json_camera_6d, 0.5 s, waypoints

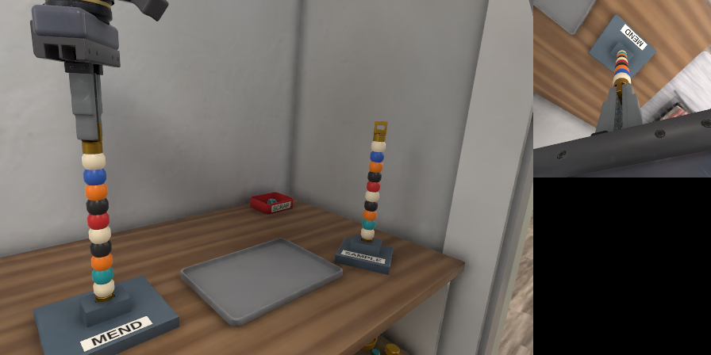R -207 -57 397, -5 97 25, 11 25 -96, 5. Base. Camera 314, 4 -97 -24
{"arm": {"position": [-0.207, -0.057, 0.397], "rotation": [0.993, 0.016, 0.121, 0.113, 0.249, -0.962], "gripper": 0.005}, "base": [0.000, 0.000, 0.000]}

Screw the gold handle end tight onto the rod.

{"arm": {"position": [-0.206, -0.057, 0.397], "rotation": [0.566, 0.232, -0.791, -0.823, 0.098, -0.560], "gripper": 0.000}, "base": [0.000, 0.000, 0.000]}
